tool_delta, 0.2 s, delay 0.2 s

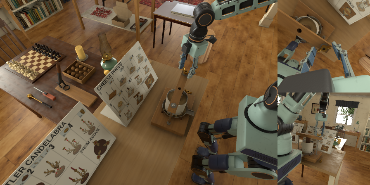R 221 576 561, -2 100 -1, -44 0 90, 62. Base. Camera 833, -3 80 59, 100 3 0

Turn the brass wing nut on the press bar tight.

R499500499499499500500 B500500500
